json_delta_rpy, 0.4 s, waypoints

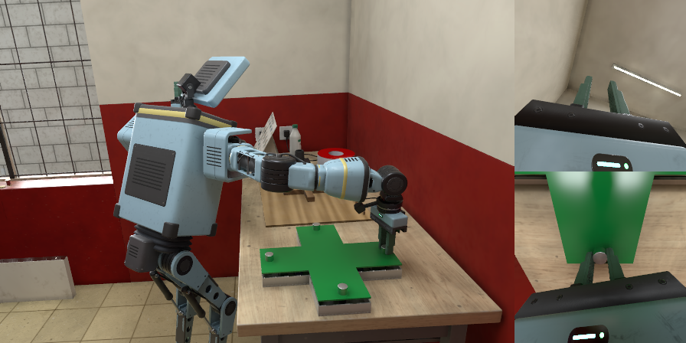R 62 -814 64, 0 0 -100, 61 80 0, 23. L 345 346 478, 7 4 100, -87 -49 8, 30. Base. Camera -912 -1116 635, 75 59 -32, 60 -80 -5

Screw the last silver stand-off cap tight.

{"right": {"rotation": {"roll": 0.0, "pitch": 0.0, "yaw": 21.7}, "grip": 0.35}, "left": {"position": {"x": -0.1, "y": -0.1, "z": 0.1}}, "base": {"forward": -0.1, "left": 0.1, "turn_left": 0.0}}
